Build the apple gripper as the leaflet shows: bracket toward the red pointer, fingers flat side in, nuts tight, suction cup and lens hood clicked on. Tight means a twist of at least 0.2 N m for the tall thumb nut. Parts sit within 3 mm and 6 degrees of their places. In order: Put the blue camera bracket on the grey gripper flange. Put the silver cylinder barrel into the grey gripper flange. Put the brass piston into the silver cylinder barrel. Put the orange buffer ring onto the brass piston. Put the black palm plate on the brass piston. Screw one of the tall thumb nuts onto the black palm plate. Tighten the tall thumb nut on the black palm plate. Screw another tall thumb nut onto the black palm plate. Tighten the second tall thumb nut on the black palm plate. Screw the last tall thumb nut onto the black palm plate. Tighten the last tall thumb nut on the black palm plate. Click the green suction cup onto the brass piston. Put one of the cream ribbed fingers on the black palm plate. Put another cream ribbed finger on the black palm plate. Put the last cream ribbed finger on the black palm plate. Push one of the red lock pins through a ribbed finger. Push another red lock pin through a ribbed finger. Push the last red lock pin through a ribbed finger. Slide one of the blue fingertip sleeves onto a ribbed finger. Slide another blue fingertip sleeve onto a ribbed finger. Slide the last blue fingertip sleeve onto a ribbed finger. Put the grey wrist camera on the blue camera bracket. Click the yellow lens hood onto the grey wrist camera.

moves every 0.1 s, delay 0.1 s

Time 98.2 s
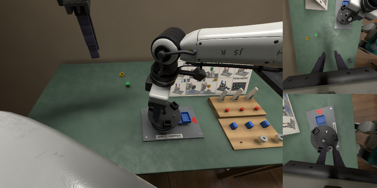C549 R515600313500600500471500404023e575513272 L463554342500600500526500404039e400515314

hold
R501501500500500500515
R501501500500500500510
hold
hold
R500500500
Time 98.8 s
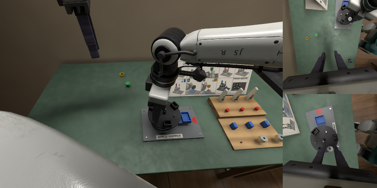C549 R515600313500600500470500405038e575513272 L463554342500600500526500404039e400515313

hold
R500500500500496500500
R500500500500476500500
R500500500500455500500
R500500501501447500500
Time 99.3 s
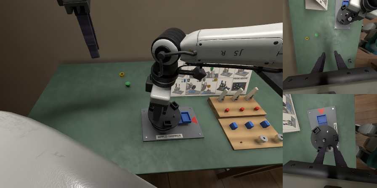C549 R515600313500600500486500401033e576514272 L463554342500600500526500404039e400515314

R500500500501445500500
R500500500500445499500
R499500500500445499500
R499500500500445500500
R500500500500445500500
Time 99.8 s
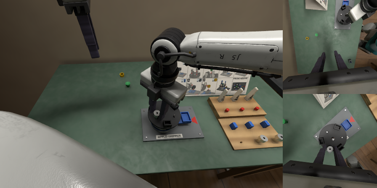C549 R515600313500600500578500438033e577519273 L463554342500600500526500404039e400515314

R501500500500445500500
R500500500500445500500
R500500500500445500500
R500500500500445500500
R500500500500445500500
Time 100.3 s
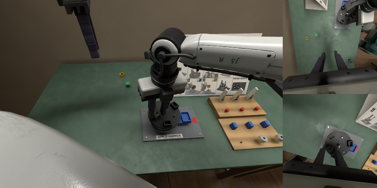C549 R515600313500600500593500537033e578523274 L463554342500600500526500404039e400515314

R500500500500445500500
R500500500500445500500
R500500500500445500500
R500500500500444500500
R500500500500445500500
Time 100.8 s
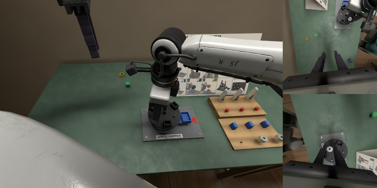C549 R515600313500600500513500599033e579526274 L463554342500600500526500404039e400515314

R500500500500445500500
R500500500500445500500
R500500500500445499500
R500501500500445499500
R500501500500445500500
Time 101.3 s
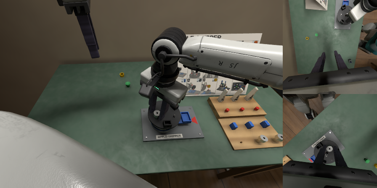C549 R515600313500600500420500560033e579529274 L463554342500600500526500404039e399515314

R500500500500445500500
R500499500500445500500
R500500500500448500500
R500500500500468500500
R500500500
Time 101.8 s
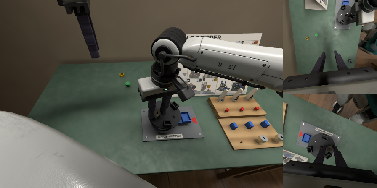C549 R515600313500600500408500462033e580530274 L463554342500600500526500404039e400515314

R500500500500499499500
hold
R500500500500500500467
hold
hold
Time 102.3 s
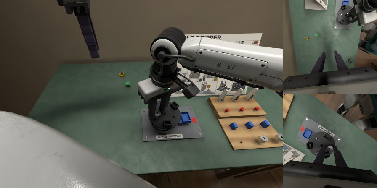C549 R515600313500600500412500453033e579530274 L463554342500600500526500404039e400515314

hold
hold
hold
R500500500500504500500
R500500500500522500500
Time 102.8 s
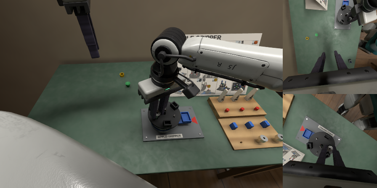C549 R515600313500600500412500453023e579530274 L463554342500600500526500404039e399515313

R500500500500541500500
R500500500500549500500e499494500
R500500500500551500500
R499501500500551500500
R499501500500551500500
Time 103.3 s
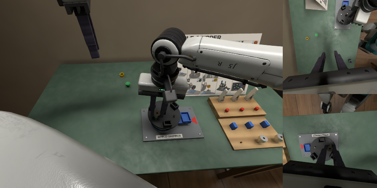C549 R515600313500600500403500523023e579529274 L463554342500600500526500404039e399515314

R499501500500551500500
R499501500500551500500
R499501500500551500500
R499501500500551500500
R498501500500551500500
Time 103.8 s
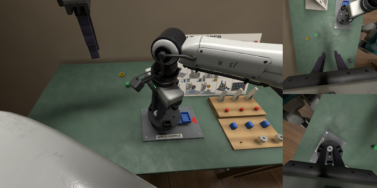C549 R515600313500600500465500594023e579527274 L463554342500600500526500404039e399515314

R498501501500551500500
R498501501501551500500
R498501501501551500500
R498501501501551500500
R499501501501552500500e499492499
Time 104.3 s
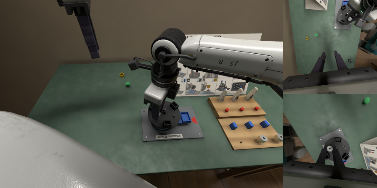C549 R515600313500600500558500581023e579526274 L463554342500600500526500404039e399515314

R499501501501552500500
R499501502501551500500
R499501502501551500500
R499501502501551500500
R499501502501551500500
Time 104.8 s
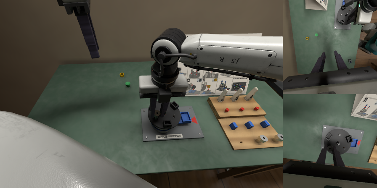C549 R515600313500600500600500497023e578522274 L463554342500600500526500404039e399515314

R500501502501551500500
R500501502500551500500
R500501502500551500500
R500501501500551500500
R500501501500551500500
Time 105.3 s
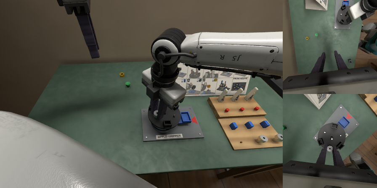C549 R515600313500600500553500415023e577519273 L463554342500600500526500404039e400515314

R500501501500551500500
R500501501500548500500e495489499
R500501501500530500500
hold
hold
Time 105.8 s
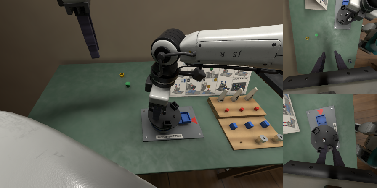C549 R515601313500600500472500404023e576515273 L463554342500600500526500404039e399515314

hold
R500501500500500500515
R500501500500500500510
hold
hold
hold
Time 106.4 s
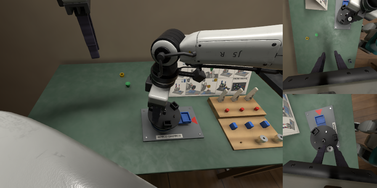C549 R515601313500600500470500404033e576515272 L463554342500600500526500404039e399515313

hold
R500500500500487500500
R500500500500465500500
R500500500500450500500
R501500501500445500500
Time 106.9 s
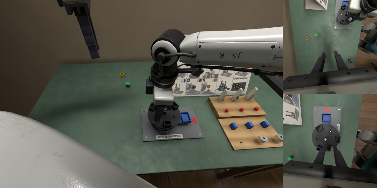C549 R515601313500600500506500400033e576516273 L463554342500600500526500404039e399515313

R500500501500445500500
R500500500501445500500
R500500500501445500500
R500500500500445500500
R500500500500445499500
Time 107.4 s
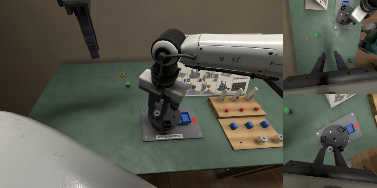C549 R515601313500600500590500456033e578521273 L463554342500600500526500404039e399515314

R500500500500445500500
R500500499500445500500
R500500500500445500500
R500500500500444500500
R500500500500445500500
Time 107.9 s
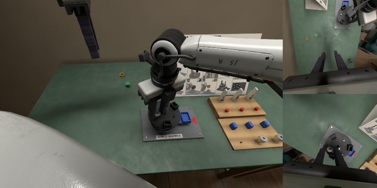C549 R515601313500600500583500556033e578524274 L463554342500600500526500404039e399515314

R500500500500445500500
R500500500500445500500
R500500500500445500500
R500500500500445500500
R500500500500445500500
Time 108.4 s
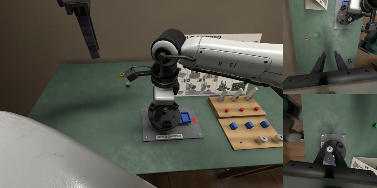C549 R515601313500600500491500600033e579527274 L463554342500600500526500404039e399515313

R500500500500445500500
R500500500500445499500
R500501500500445499500
R500501500500445500500
R500500500500445500500
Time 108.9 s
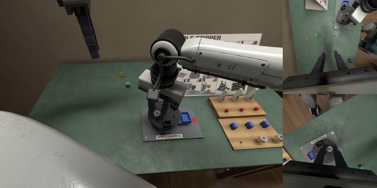C549 R515601313500600500409500542033e579529274 L463554342500600500526500404039e399515313

R500499500500445500500
R500500500500444500500
R500500500500457499500
R500500500500480499500
hold
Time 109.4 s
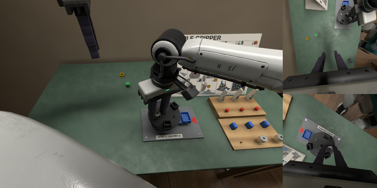C549 R515601313500600500411500454033e579531274 L463554342500600500526500404039e399515313

hold
R500500500500500500467
hold
hold
hold
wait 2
